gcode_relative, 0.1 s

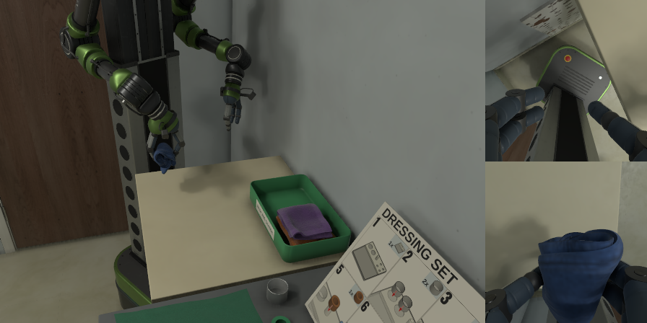R 200 -168 937, 0 0 -100, -50 -86 0, 23, tips 0 -21 145, 12 20 146, -12 20 146. L 171 158 937, 0 0 -100, 42 -91 0, 46, tips 0 32 146, 12 -31 146, -12 -31 147. Base. Camera 1097 -832 1564, -57 65 -50, 74 67 2

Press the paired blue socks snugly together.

T1 G91 G1 X0.0 Y0.0 Z0.0 A0.0 B0.0 C0.0 S22.9
T2 G91 G1 X0.0 Y0.0 Z0.0 A0.0 B0.0 C0.0 S46.6
